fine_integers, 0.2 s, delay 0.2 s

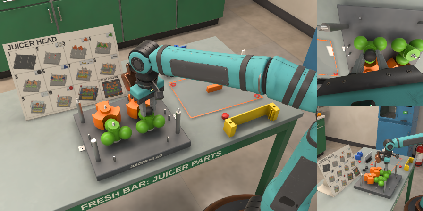R 477 241 121, 1 0 -100, -24 97 0, 33. Base. Camera -253 559 884, 66 -32 -68, -45 -89 -1
47726,24075,12078,-3824,31098,60,3312,0,0,0

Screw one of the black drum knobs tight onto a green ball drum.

47612,23973,12045,8386,30227,80,2658,-2,0,0
